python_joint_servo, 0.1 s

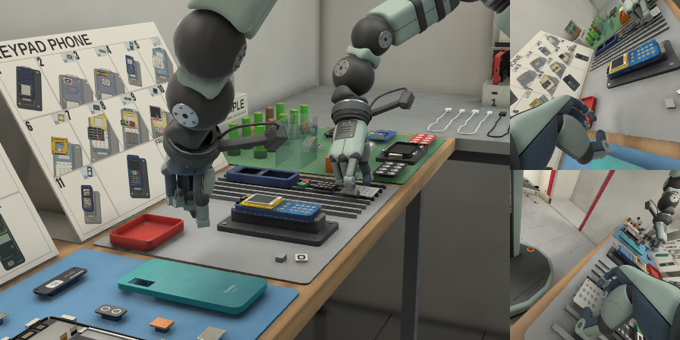R joints 107 45 54 109 34 -29 -106, 390 -123 7, -21 -2 -98, 0 100 -2, 26, tips 13 13 91, 13 66 91, 5 37 57, -8 35 50. L joints 134 3 -22 111 -46 -1 -50, 494 211 53, 0 -1 -100, -71 71 0, 10, tips 14 -24 90, 15 -55 91, 5 -36 63, -8 -34 56. Torso joints 618. Base. Camera 62 909 354, 43 -86 -28, -90 -44 -2
right.servo_j([1.865, 0.787, 0.950, 1.910, 0.598, -0.499, -1.844])
right.gripper.move(0.026)
right.move_thumb(0.013, 0.013, 0.091)
right.move_index(0.013, 0.066, 0.091)
right.move_middle(0.005, 0.037, 0.057)
right.move_ring(-0.008, 0.035, 0.050)
left.servo_j([2.335, 0.060, -0.392, 1.934, -0.800, -0.021, -0.872])
left.gripper.move(0.010)
left.move_thumb(0.014, -0.024, 0.090)
left.move_index(0.015, -0.055, 0.091)
left.move_middle(0.005, -0.036, 0.063)
left.move_ring(-0.008, -0.034, 0.056)
torso.move(0.618)
base.move(0.000, 0.000, 0.000)

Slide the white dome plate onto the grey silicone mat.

right.servo_j([1.863, 0.785, 0.949, 1.908, 0.598, -0.498, -1.844])
right.gripper.move(0.027)
right.move_thumb(0.013, 0.012, 0.091)
right.move_index(0.013, 0.067, 0.091)
right.move_ring(-0.008, 0.034, 0.051)
left.gripper.move(0.009)
left.move_index(0.015, -0.056, 0.091)
